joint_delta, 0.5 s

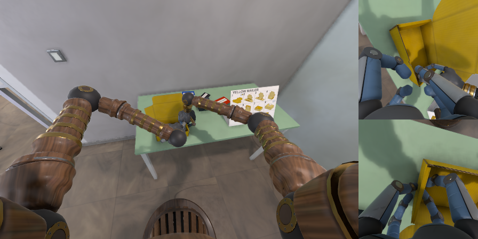R joints 31 66 -92 86 66 -86 -9, 719 -100 42, 0 0 -100, 43 90 0, 6, tips 0 -12 177, 33 2 172, 3 14 174, -31 -4 172. L joints 19 87 -118 126 33 -94 -25, 603 11 141, 68 10 -73, 55 58 60, 14, tips 0 0 179, 34 0 132, 0 -34 132, -34 0 132. Torso joints 375. Base. Camera 115 -5 816, 66 -4 -75, -6 -100 0

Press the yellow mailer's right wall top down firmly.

R500497498496498503499494t500509494i500500500m495489494r500500500 L408523410493415473444501t500500500i500500500m500500500r500500500 B500500500
